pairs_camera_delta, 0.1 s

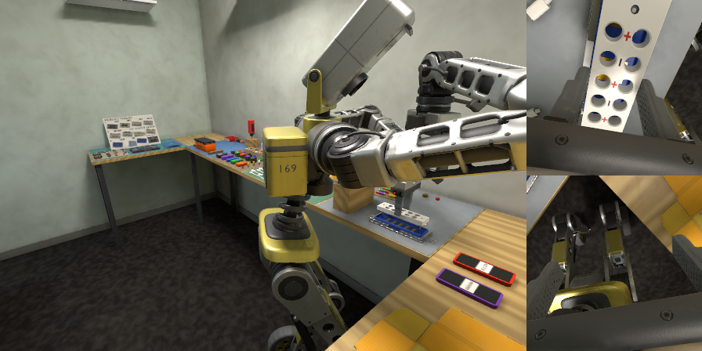R 375 -28 605, 4 94 33, 6 33 -94, 110. L 482 118 895, 4 94 33, -80 23 -55, 47. Base. Camera 498, -4 -94 -33

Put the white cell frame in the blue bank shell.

R: position x=+0 y=+0 z=+0 | L: position x=+0 y=+2 z=+1 grip=-10 | base forward=+0 left=+0 turn_left=+0.0
